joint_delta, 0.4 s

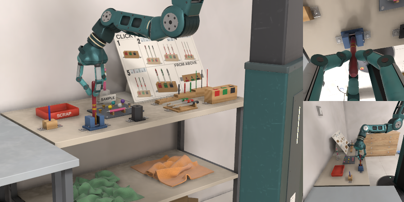R joints 8 12 83 25 -64 138, 506 -16 127, -1 -1 -100, -87 -49 1, 9, tips 0 -13 152, 11 6 153, -11 6 152. Torso joints 824. Base. Camera -514 1266 504, 51 -82 -24, -85 -53 0

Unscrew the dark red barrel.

R540605341645228001491t500513493i482490489m517490490 B500500500
